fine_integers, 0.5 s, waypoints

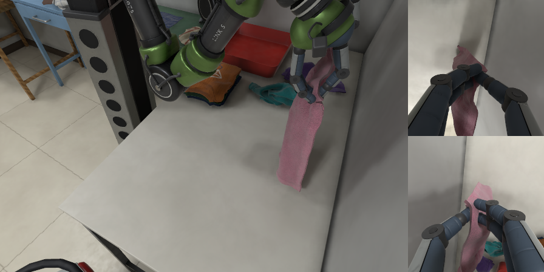R 516 -348 373, 24 -11 -97, -97 1 -24, 0, tips 0 -9 146, 12 5 148, -12 5 148. L 568 -143 375, 26 -6 -96, 94 -21 26, 0, tips 0 6 146, 12 0 147, -12 -6 148. Base. Camera 398 -743 659, -15 64 -76, 97 23 0
51607,-34804,37322,-21135,21659,-3787,0,0,-913,14644,1151,536,14784,-1152,503,14780,56844,-14297,37512,22755,18325,2409,0,0,579,14597,1151,-15,14663,-1152,-629,14767,0,0,0

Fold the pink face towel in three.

51592,-35678,37399,-21131,21659,-3787,0,0,502,14003,1152,-624,14260,-1151,-574,14307,57245,-13419,37532,22798,18367,2290,47,0,-772,13963,1152,811,14249,-1151,588,14222,-18,9,1
